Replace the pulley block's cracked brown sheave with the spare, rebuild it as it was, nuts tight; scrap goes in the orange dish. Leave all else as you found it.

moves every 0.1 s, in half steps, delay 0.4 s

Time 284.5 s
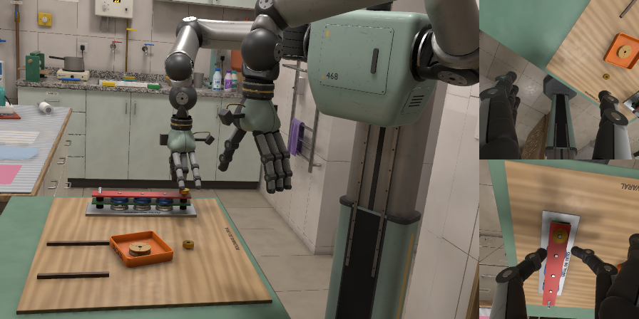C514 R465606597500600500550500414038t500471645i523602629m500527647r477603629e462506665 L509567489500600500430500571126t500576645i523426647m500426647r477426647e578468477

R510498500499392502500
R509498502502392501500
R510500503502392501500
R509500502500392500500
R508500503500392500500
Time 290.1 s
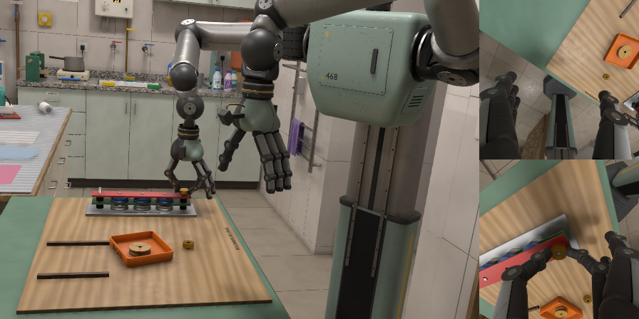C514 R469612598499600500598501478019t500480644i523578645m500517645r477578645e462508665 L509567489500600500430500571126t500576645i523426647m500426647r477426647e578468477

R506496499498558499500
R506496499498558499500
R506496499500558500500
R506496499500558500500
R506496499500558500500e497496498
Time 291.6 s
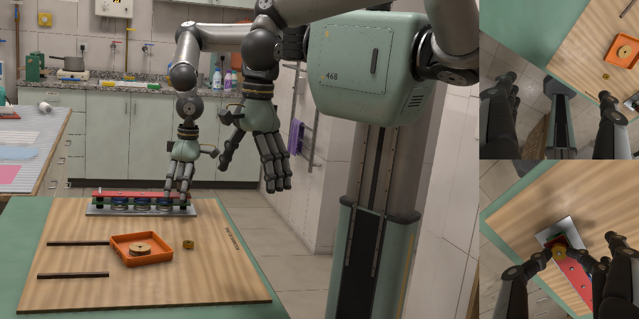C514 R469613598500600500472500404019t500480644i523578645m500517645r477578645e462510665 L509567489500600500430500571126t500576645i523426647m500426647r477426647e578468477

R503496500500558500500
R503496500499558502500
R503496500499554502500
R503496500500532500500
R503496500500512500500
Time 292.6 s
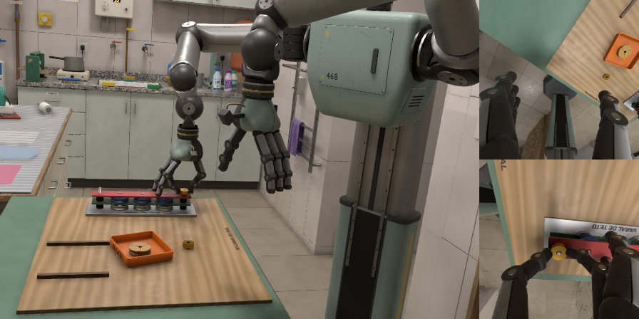C514 R469613598500600500407500463019t500480644i523578645m500517645r477578645e463510665 L509567489500600500430500571126t500576645i523426647m500426647r477426647e578468477

R504496498500492500500
R504498498500478500500t500500499
R503498500500460500500t500499500m500500499
R503498500502428501500t500498500m500501500e495496494
R504498501502400501500
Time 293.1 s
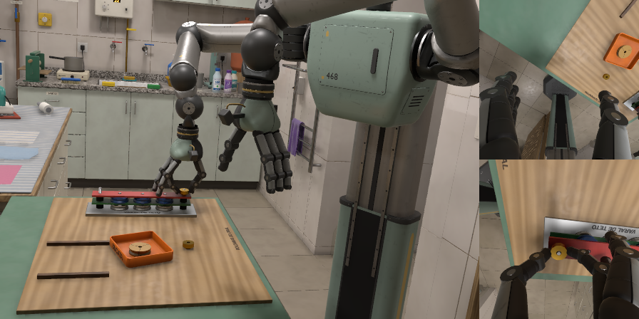C514 R469612598500600499408500461024t500478644i523578645m500520646r477578645e463510665 L509567489500600500430500571126t500576645i523426647m500426647r477426647e578468477

R504498501500388500500
R503498500500384500500i500503499m500501500r500503499
R503498500500382500500i500512494m500502500r500514493e496494492
R504498501500384500500i500513493r500514492
R504498501500384500500i500513492
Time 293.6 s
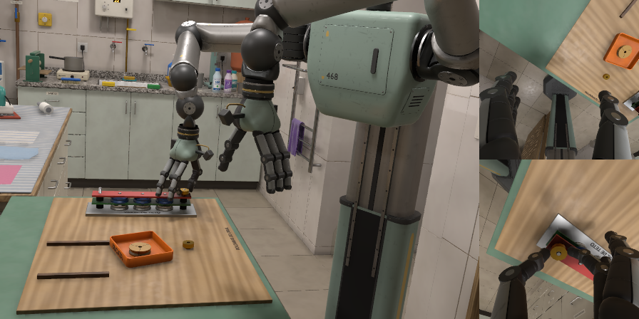C514 R469612598500600500448500414027t500476644i523578645m500521646r477578645e462509665 L509567489500600500430500571126t500576645i523426647m500426647r477426647e578468477

R504498501502384501500r500504497
R503498500500386500500i500504497r500499500
R504498501500384500500r500505496e496492495
R503498502500384500500
R503496500499386502500
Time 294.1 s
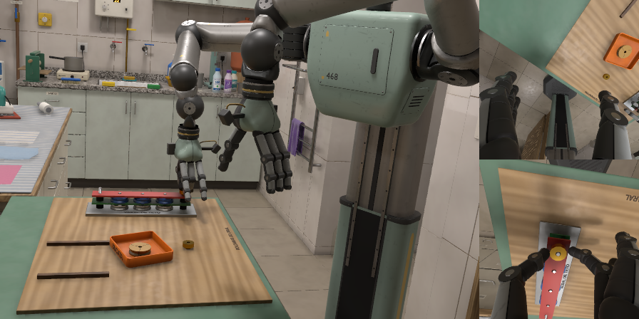C514 R470612598500600500552500415029t500476644i523591638m500523646r477589640e462509665 L509567489500600500430500571126t500576645i523426647m500426647r477426647e578468477

R504498501500386500500
R504498501500384500500
R502498501500384500500
R502498501499384502500e499496494
R502498501499384502500
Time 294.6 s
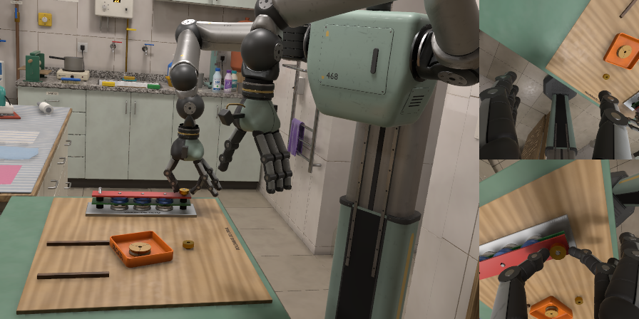C514 R470612598500600500600500505029t500475644i523594636m500523646r477588640e462508665 L509567489500600500430500571126t500576645i523426647m500426647r477426647e578468477

R503496500500386500500
R503498502502384501500i500504498r500508494
R502498501499384502500t500500501i500506496e498492496
R501498498500384500500
R501498498500384500500i500502498r500506495
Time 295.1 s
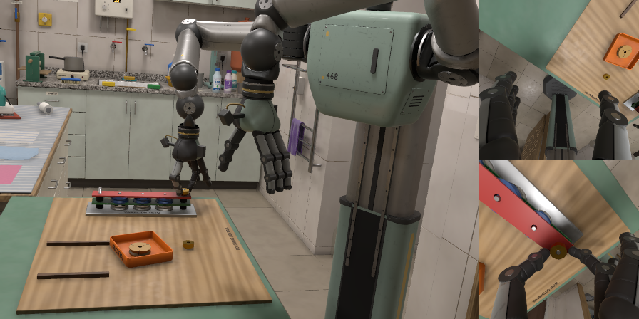C514 R470612599500600499542500591029t500476644i523594636m500523646r477589640e462508665 L509567489500600500430500571126t500576645i523426647m500426647r477426647e578468477

R503498500500384500500i500503497
R503498500500392500500r500505496
R503498500500432500500t500499500r500511491
R503498500499476502500
Rr500508493
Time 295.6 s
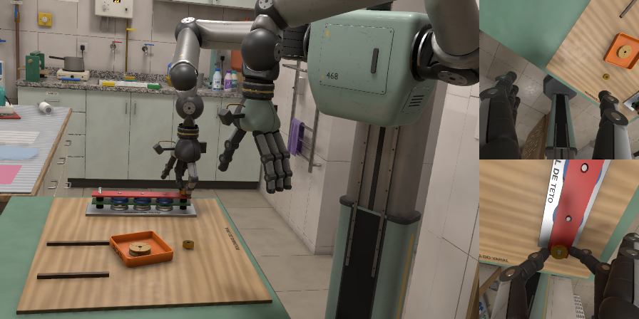C514 R469612599500600500439500579030t500475645i523598633m500523646r477593637e462507664 L509567489500600500430500571126t500576645i523426647m500426647r477426647e578468477

hold
Rt500503500i500504496m500499501
R502498501500502500500t500506500m500496501
R502498501500504500500
R502498501500504500500t500506500m500494500
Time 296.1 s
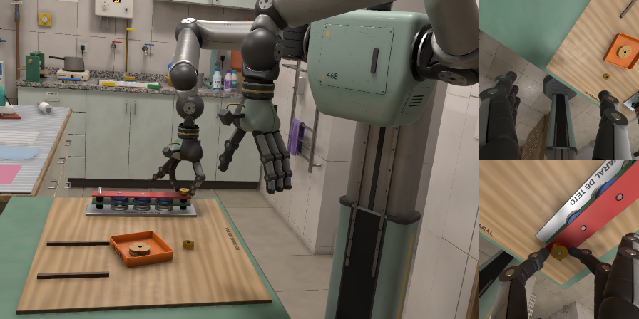C514 R469612598500600499412500548030t500475645i523598633m500523646r477602630e462507665 L509567489500600500430500571126t500576645i523426647m500426647r477426647e578468477

R502498501502504501500t500501500m500494500
R502498501502506501500t500507498m500491497r500499501
R503498500500510500500t500518493i500502499m500476489r500495504
R504498501500520500500t500528486i500499501m500463478r500494505
R504498501500530500500t500530484i500495504m500460474r500494505
R503496500500532500500t500530484i500493505m500459474r500494505
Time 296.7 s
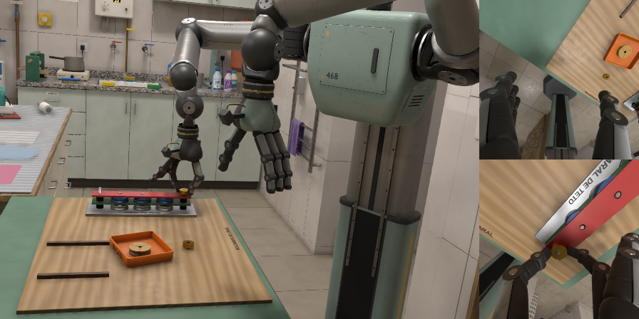C514 R469612599500600500414500551023t500479646i523598633m500519647r477603629e462507665 L509567489500600500430500571126t500576645i523426647m500426647r477426647e578468477

R502496501500532500500i500493505m500459475r500494505
R503496502500540500500t500529485i500495504r500493505
R503496502500550500500i500494504r500493504e496492495
R503496502500554500500r500494504
R503496502500556500500i500497502r500494504
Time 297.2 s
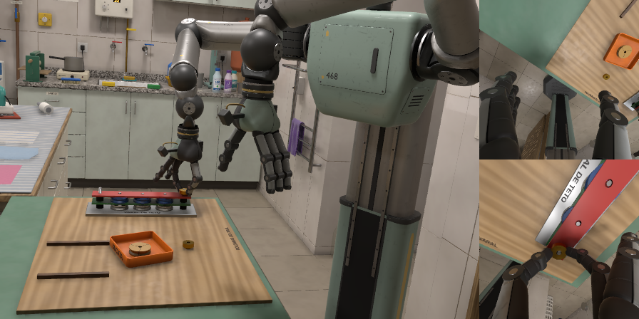C514 R469612599500600500426500567019t500481645i523595636m500517646r477596634e462507664 L509567489500600500430500571126t500576645i523426647m500426647r477426647e578468477

R503496502500558500500i500498501r500493504
R503496502500556500500r500496502
R503496502500556500500
R503496502500556500500i500498501r500498501
R503496502500558500500
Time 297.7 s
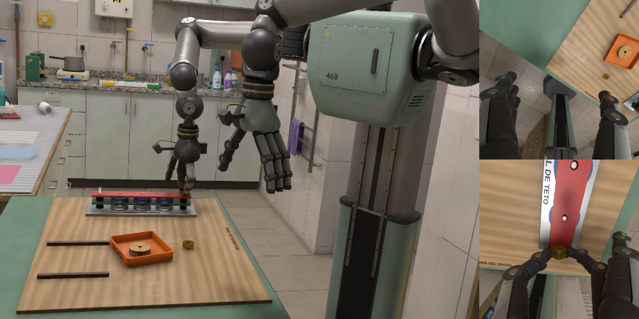C514 R469612599500600500463500593019t500481645i523587641m500517646r477587641e462507664 L509567489500600500430500571126t500576645i523426647m500426647r477426647e578468477

R503496502500556500500i500497501r500497501
R505496504500556500500
R506496502502558501500i500497501
R506496502502558501500i500496502r500498501
R505496504500556500500
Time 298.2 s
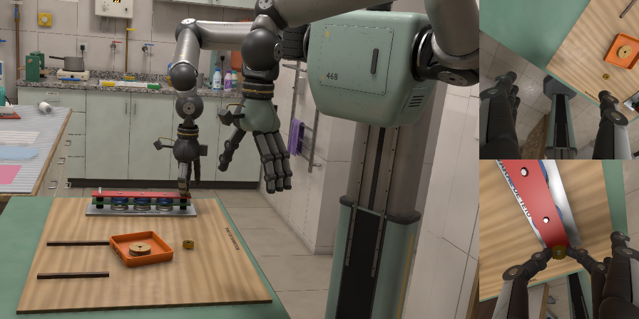C514 R469612598500600500515500599019t500481645i523585642m500517646r477582644e462508665 L509567489500600500430500571126t500576645i523426647m500426647r477426647e578468477

R505496504500556500500e498496499
R506496502500556500500
R506496502500558500500
R506496502500558500500
R506496502500558500500
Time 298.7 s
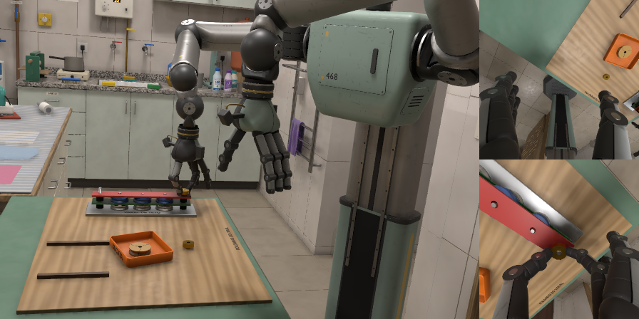C514 R469612598500600500563500578019t500481645i523580644m500517646r477579645e462508665 L509567489500600500430500571126t500576645i523426647m500426647r477426647e578468477

R506496502500554500500
R506496502500542500500
R506496502500528500500
R504498501500498500500
hold
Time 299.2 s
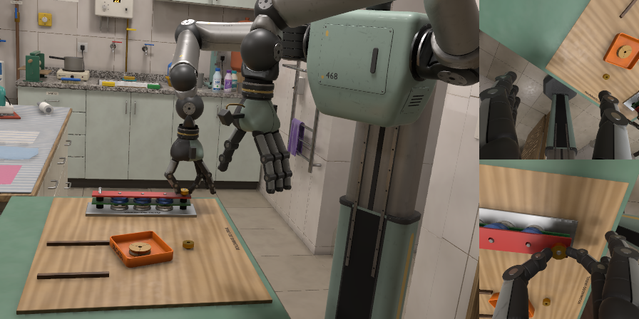C514 R469612598500600500593500536019t500481645i523579645m500517646r477578645e462508665 L509567489500600500430500571126t500576645i523426647m500426647r477426647e578468477

hold
hold
hold
R504496501t500526488i500499500m500464480
Rt500511496m500484494
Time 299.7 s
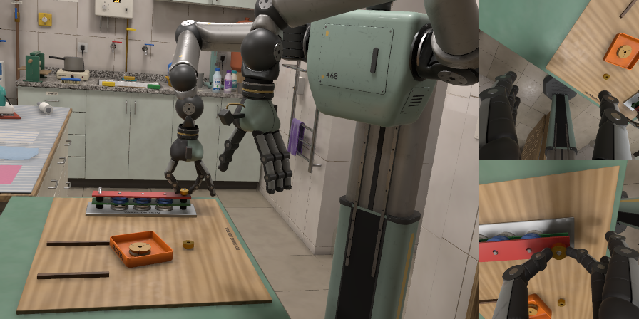C514 R469613598500600500598500521019t500481645i523579645m500517646r477578645e462509665 L509567489500600500430500571126t500576645i523426647m500426647r477426647e578468477

R504494501t500499500i500501500m500499500
Ri500501500m500501500
hold
Rt500500499m500501499
Rt500499499m500502499
R503494500t500495499i500505497m500506499r500506497
R503480500t500493499i500513493m500507500r500514492
R504468495502498501500t500494500i500517489r500516491
R507466470502488501500t500497500i500516489r500515490
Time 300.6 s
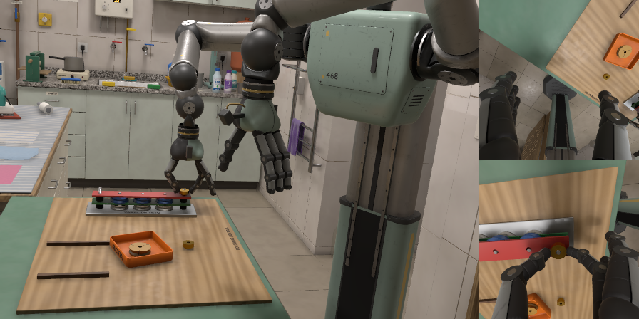C514 R470612598500600500598500521024t500477645i523579645m500519647r477578645e462509665 L509567489500600500430500571126t500576645i523426647m500426647r477426647e578468477

R513468440500478500500i500511491r500512491
R515478411500468500500i500508494r500509493
R520492395500460500500i500505496e463494381
R522498389502458501500e469490366
R523496387500458500500r500501499e478480365
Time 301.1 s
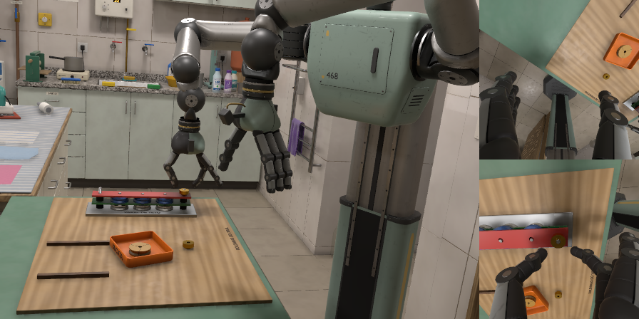C514 R470606594500600500596500527037t500472645i523596635m500526646r477595636e461507663 L509566490500600500430500571126t500576645i523426647m500426647r477426647e578468477

R522496389500458500500e491476370
R520498392499458502500
R521508390499456502500
R519522396500456500500r500502498
R515546421500458500500
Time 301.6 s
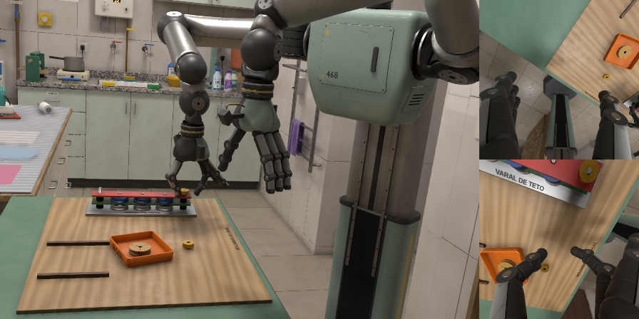C514 R476604565500600501580499560037t500472645i523602630m500526646r477602630e453504632 L509567489500600500430500571126t500576645i523426647m500426647r477426647e578468477

R510566444499458502500
R505566474499464502500
R503550492497472500500
R502526501497486500500
R500506503500496500500
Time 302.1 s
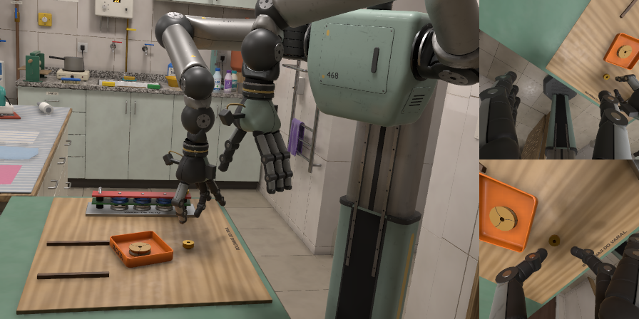C514 R481612539500600501550499587037t500472645i523602630m500526646r477601631e456505602 L509567489500600500430500571126t500576645i523426647m500426647r477426647e578468477

hold
hold
R503512502t500501500m500499500r500502498
R504524505t500504500m500496500
R502520507
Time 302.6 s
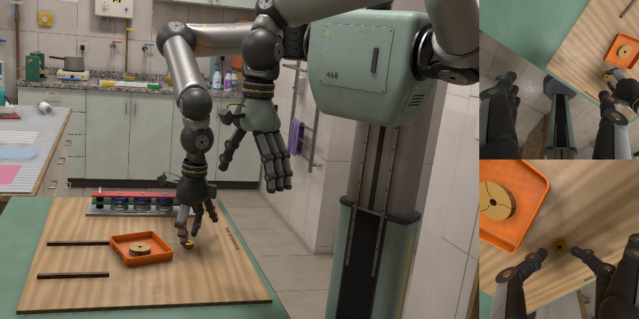C514 R481621537500600500535500594037t500472645i523602630m500526646r477601631e458511597 L509566489500600500430500571126t500576645i523426647m500426647r477426647e578468477

R500510503t500504500m500496500
Rt500504500m500496500
Rt500504500m500496500
Rt500504500m500496500
Rt500504500m500496500
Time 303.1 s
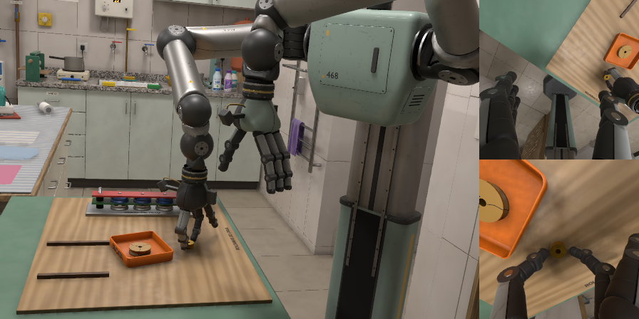C514 R481625537500600500535500594031t500474644i523602630m500523646r477600631e458513597 L509567489500600500430500571126t500576645i523426647m500426647r477426647e578468477

Rt500499500m500499500
Rt500503499i500499501m500494498r500501499
R503494502t500507498i500496504m500488496r500498502
R502486501499498502500t500510496i500494505m500485494r500495504
R499460504499492502500i500493506r500493505
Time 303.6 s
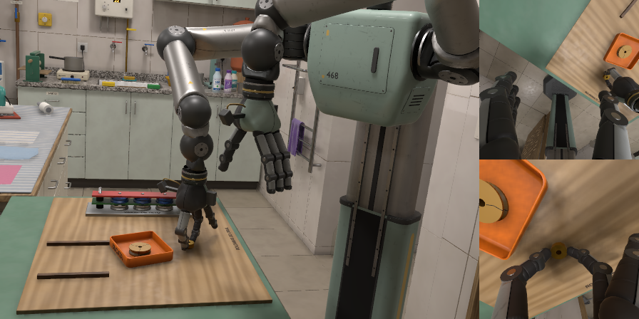C514 R481625537500600500535500594024t500478645i523602630m500520647r477600631e459514597 L509567489500600500430500571126t500576645i523426647m500426647r477426647e578468477

R493432510500484500500t500511497i500494505m500485495r500493505
R473418522501476498500i500494505r500493505
R454424538501470498500t500510497i500494504r500493504
R433448552500468500500i500495503r500493504
R420474562500468500500
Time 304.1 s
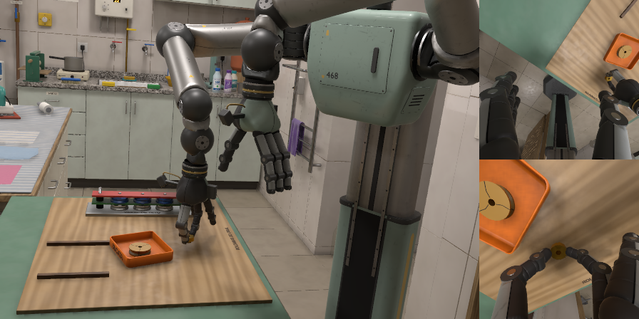C514 R480620538499600500531500595021t500479644i523597634m500518646r477594636e458512598 L509567489500600500430500571126t500576645i523426647m500426647r477426647e578468477

R413488567501466498500i500495503r500494503
R413492567501466498500i500494504r500494503
R413492564500468500500
R416492564500468500500r500495502
R415492566502468501500i500499500
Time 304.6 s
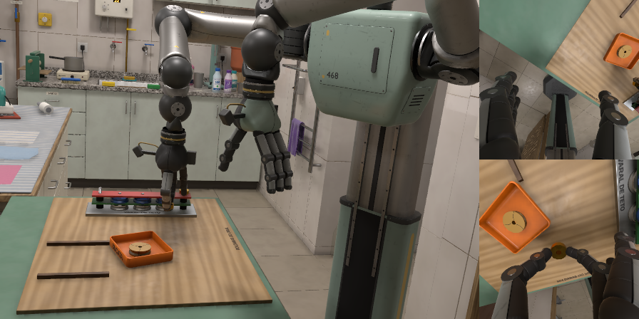C514 R463606550500600500503500600021t500479644i523589640m500518646r477585641e454500614 L509567489500600500430500571126t500576645i523426647m500426647r477426647e578468477

R416492564502468501500e503488532
R413494564499466502500e504486531
R414494563499466502500i500498501e503494525
R418496561502466501500e501510518
R429500554502468501500e500516507
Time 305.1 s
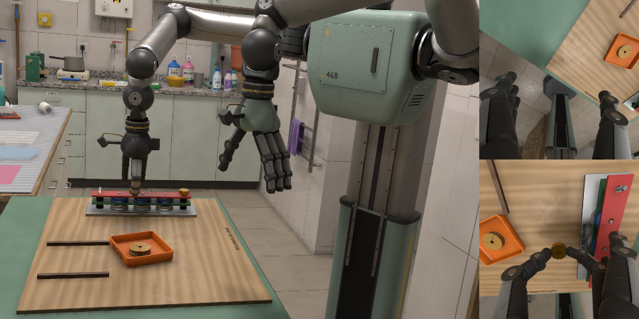C514 R438604568500600500472500596021t500479644i523583643m500518646r477578645e453498632 L509567489500600500430500571126t500576645i523426647m500426647r477426647e578468477

R450510540502472501500
R469516524502478501500
R489510511
R499500502499496502500
hold
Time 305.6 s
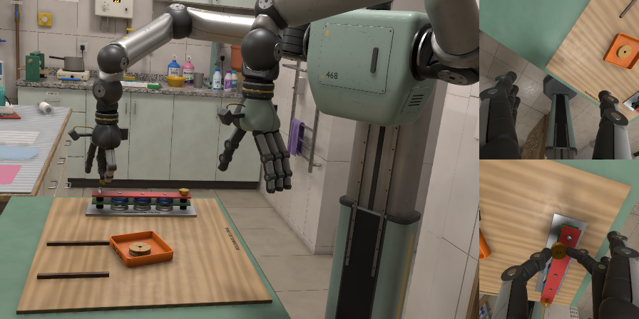C514 R416605584500600500445500584021t500479644i523581644m500518646r477578645e454498639 L509567489500600500430500571126t500576645i523426647m500426647r477426647e578468477

R504496501
R503498502500498500500
R502500501500488500500
R503502500500478500500
R504504501500482500500
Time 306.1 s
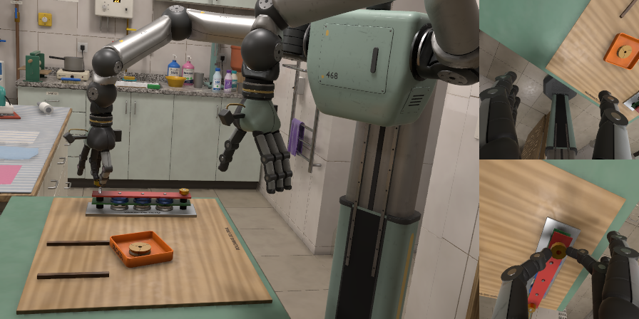C514 R413607586500600500438500579021t500479644i523581644m500518646r477578645e454499639 L509567489500600500430500571126t500576645i523426647m500426647r477426647e578468476

R506504502
R506506502
R504506501
R503496500
R504496501
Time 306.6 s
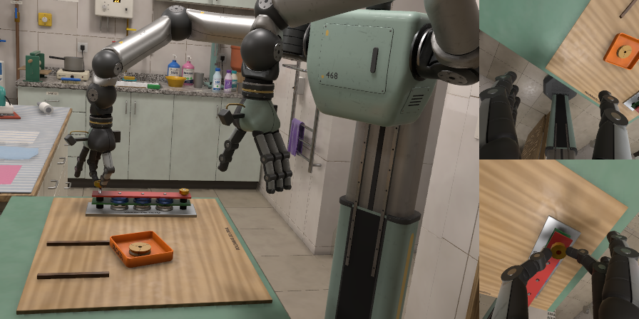C514 R413608586500600500430500571021t500479644i523581644m500518646r477578645e454499639 L509567489500600500430500571126t500576645i523426647m500426647r477426647e578468477

hold
hold
hold
hold
hold
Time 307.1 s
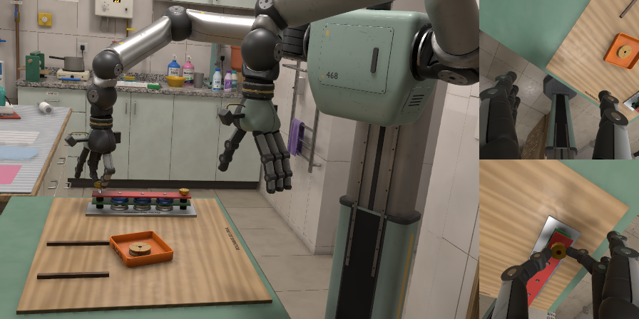C514 R413609586500600500430500571021t500480644i523581644m500518646r477578645e454500638 L509567489500600500430500571126t500576645i523426647m500426647r477426647e578468477

hold
R504496501
hold
R503496502
R503498502
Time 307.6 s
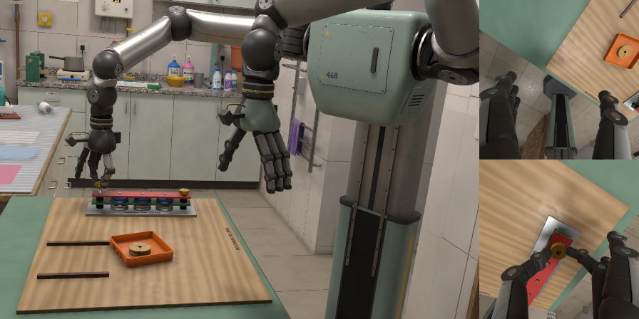C514 R413609586500600500430500571021t500480644i523581644m500518646r477578645e454500639 L509567489500600500430500571126t500576645i523426647m500426647r477426647e578468477

R503502500
R503506500
R503508500
R504508501
R503506500
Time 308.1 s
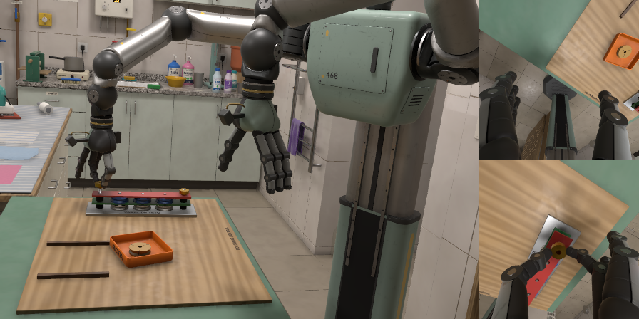C514 R413609587500600500430500571021t500480644i523581644m500518646r477578645e454500639 L509567489500600500430500571126t500576645i523426647m500426647r477426647e578468477

R503502500
R503500500
hold
hold
R503498500500528500500
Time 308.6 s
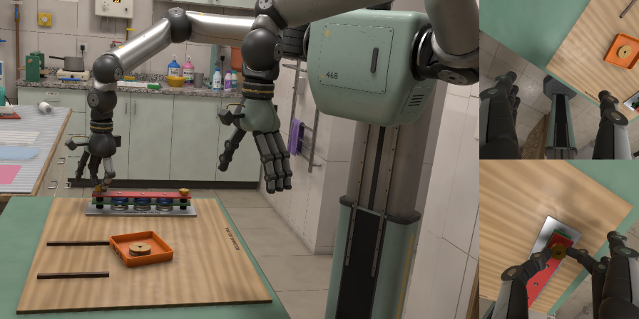C514 R413611587500600500430500571021t500479644i523581644m500518646r477578645e454501638 L509567489500600500430500571126t500576645i523426647m500426647r477426647e578468477

R503498500500558500500
R504498501499584502500
R504498501499602502500
R504498501500612500500
R504498501500612500500
R504498501500612500500
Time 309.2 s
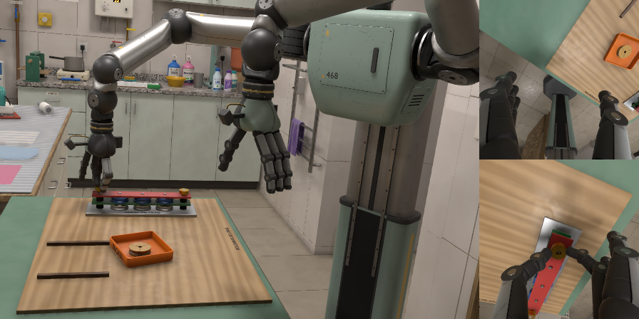C514 R413612587500600500446500584021t500479644i523581644m500518646r477578645e454502638 L509567489500600500430500571126t500576645i523426647m500426647r477426647e578468477

R504498501500610500500e501512496
R504498501499612502500
R504498501499612502500
R504498501500612500500
R504498501500612500500
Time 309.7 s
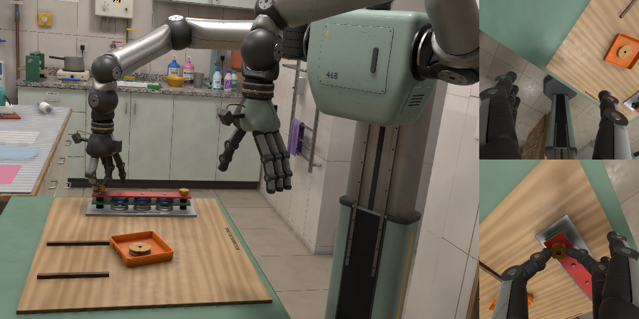C514 R414612586500600500541500591021t500479644i523581644m500518646r477578645e454507641 L509567489500600500430500571126t500576645i523426647m500426647r477426647e578468477

R504498501499612502500e498506493
R504498501499612502500
R504498501499612502500
R504498501500612500500
R503498500498612499500
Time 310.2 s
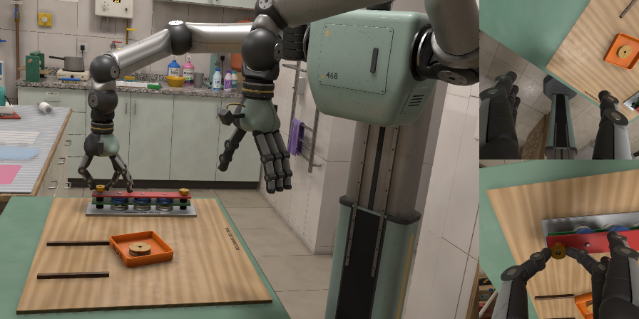C514 R414612586500600500600500510021t500479644i523581644m500518646r477578645e455510641 L509567489500600500430500571126t500576645i523426647m500426647r477426647e578468477

R503498500499612502500
R504498501499610502500
R504498501500612500500
R503498500500612500500e500508490
R503498500499612502500
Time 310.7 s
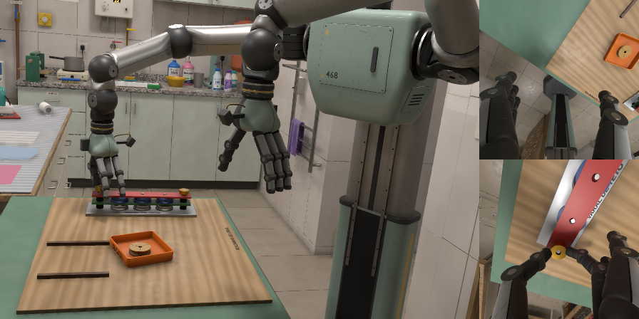C514 R414612586500600500558500419021t500479644i523581644m500517646r477578645e455513642 L509567489500600500430500571126t500576645i523426647m500426647r477426647e578468476

R503496500499612502500
R504498501500612500500
R503498500500610500500e500508490
R503498500499610502500e499498494
R504496501499612502500
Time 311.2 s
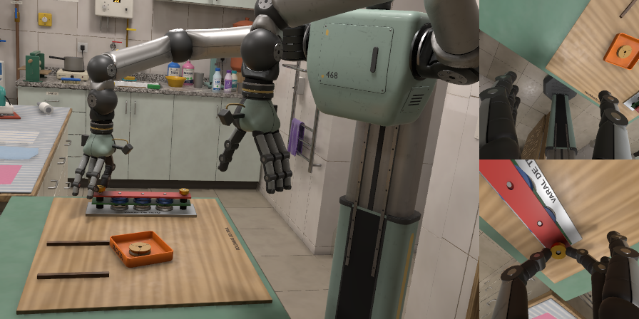C514 R413612586500600500459500409021t500479644i523581644m500518646r477578645e455516642 L509567489500600500430500571126t500576645i523426647m500426647r477426647e578468476

R503496500497604500500
R503498500499566502500
R504498498500524500500
hold
hold
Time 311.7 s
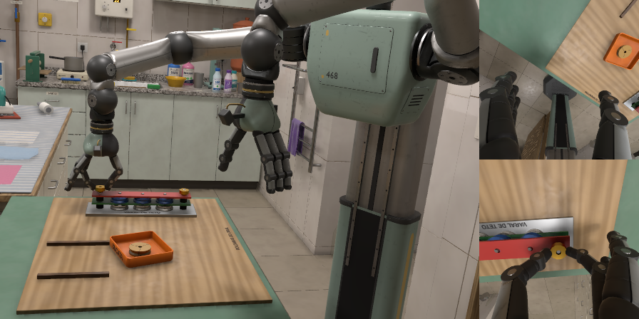C514 R413612587500600500401500489021t500479644i523581644m500518646r477578645e456517643 L509567489500600500430500571126t500576645i523426647m500426647r477426647e578468476

R503498500500498500500t500507498i500499500m500488496
R503498500500488500500t500503500m500496499
R504498498500450500500t500499500i500501500m500501500e499492494
R504498498500412500500i500501500
R504498501502394501500t500499500m500501500
